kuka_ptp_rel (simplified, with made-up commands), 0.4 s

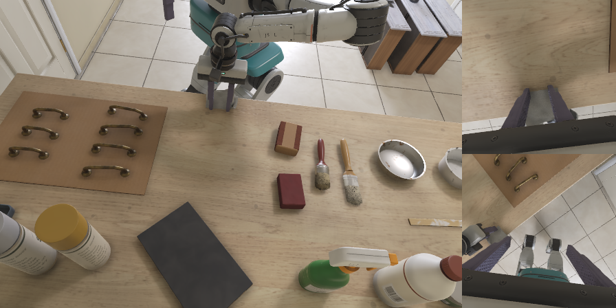R joints 136 -2 -97 70 -43 97 -107, 365 70 250, 0 0 -100, 0 -100 0, 128. L joints -26 114 27 134 106 -74 -82, 312 296 15, -1 -1 -100, 71 -71 0, 41. Torso joints 229. Camera 728 748 666, -41 -37 -83, -75 65 8

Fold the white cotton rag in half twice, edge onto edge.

R: PTP_REL {A1 0.03, A2 -0.06, A3 0.02, A4 -0.03, A5 0.01, A6 0.01, A7 0.03}
L: PTP_REL {A1 -0.04, A2 2.13, A3 1.73, A4 5.76, A5 1.66, A6 2.50, A7 6.50}
L: GRIP(40.9)
